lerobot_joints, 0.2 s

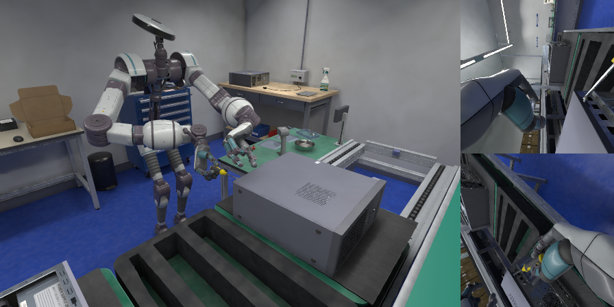R joints 81 43 -81 106 3 -83 -120, 837 -223 990, 99 -6 8, 4 -47 -88, 14, tips 21 40 153, 34 73 154, 9 75 154. L joints 91 -8 -45 35 -89 28 72, 1054 -261 1109, 83 -28 -48, 13 94 -33, 24, tips 21 -27 153, 22 -89 155, 9 -54 93. Torso joints 495. Base. Camera 1582 -840 1496, -66 63 -41, 69 72 -1
{"right_j1.pos": 80.9, "right_j2.pos": 42.6, "right_j3.pos": -81.0, "right_j4.pos": 105.7, "right_j5.pos": 3.0, "right_j6.pos": -82.9, "right_j7.pos": -119.8, "right_grip.pos": 12, "right_thumb_x.pos": 21.4, "right_thumb_y.pos": 39.6, "right_thumb_z.pos": 152.9, "right_index_x.pos": 33.5, "right_index_y.pos": 73.1, "right_index_z.pos": 154.1, "right_middle_x.pos": 8.5, "right_middle_y.pos": 75.0, "right_middle_z.pos": 154.0, "left_j1.pos": 91.3, "left_j2.pos": -7.8, "left_j3.pos": -45.4, "left_j4.pos": 34.8, "left_j5.pos": -88.8, "left_j6.pos": 28.1, "left_j7.pos": 71.9, "left_grip.pos": 20, "left_thumb_x.pos": 21.3, "left_thumb_y.pos": -27.3, "left_thumb_z.pos": 153.3, "left_index_x.pos": 22.0, "left_index_y.pos": -88.8, "left_index_z.pos": 154.7, "left_middle_x.pos": 8.7, "left_middle_y.pos": -54.4, "left_middle_z.pos": 92.9, "t1.pos": 495.1, "forward.pos": 0.0, "left.pos": 0.0, "turn_left.pos": 0.0}

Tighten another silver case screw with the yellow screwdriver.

{"right_j1.pos": 81.0, "right_j2.pos": 42.5, "right_j3.pos": -81.0, "right_j4.pos": 105.5, "right_j5.pos": 3.0, "right_j6.pos": -82.7, "right_j7.pos": -119.8, "right_grip.pos": 0, "right_thumb_x.pos": 23.6, "right_thumb_y.pos": 58.7, "right_thumb_z.pos": 146.9, "right_index_x.pos": 31.1, "right_index_y.pos": 60.6, "right_index_z.pos": 149.8, "right_middle_x.pos": 8.8, "right_middle_y.pos": 68.0, "right_middle_z.pos": 151.6, "left_j1.pos": 91.3, "left_j2.pos": -7.7, "left_j3.pos": -45.4, "left_j4.pos": 34.9, "left_j5.pos": -88.8, "left_j6.pos": 28.1, "left_j7.pos": 72.0, "left_grip.pos": 20, "left_thumb_x.pos": 21.5, "left_thumb_y.pos": -27.6, "left_thumb_z.pos": 153.4, "left_index_x.pos": 21.8, "left_index_y.pos": -88.7, "left_index_z.pos": 154.7, "left_middle_x.pos": 8.6, "left_middle_y.pos": -54.0, "left_middle_z.pos": 92.7, "t1.pos": 495.2, "forward.pos": 0.0, "left.pos": -0.2, "turn_left.pos": 0.0}
